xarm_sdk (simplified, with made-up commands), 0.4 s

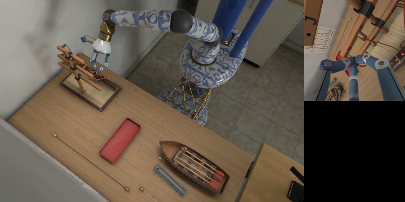R 551 -391 270, 67 4 -74, -74 5 -67, 5, tips 0 -7 143, 11 4 145, -11 4 145. Base. Camera 964 157 1152, -42 -22 -88, -55 84 6
arm.set_servo_cartesian([550.5, -391.1, 270.4, -138.0, 3.5, -90.4])
arm.set_gripper_position(27)
arm.move_thumb(0.0, -6.6, 143.2)
arm.move_index(11.5, 4.2, 144.8)
arm.move_middle(-11.4, 3.9, 144.9)
base.move(0.0, 0.0, 0.0)

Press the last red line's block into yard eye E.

arm.set_servo_cartesian([559.0, -390.3, 271.0, -138.5, 2.0, -90.9])
arm.set_gripper_position(17)
arm.move_thumb(0.0, -6.3, 142.9)
arm.move_index(-10.5, 1.2, 131.9)
arm.move_middle(11.5, 0.9, 131.9)
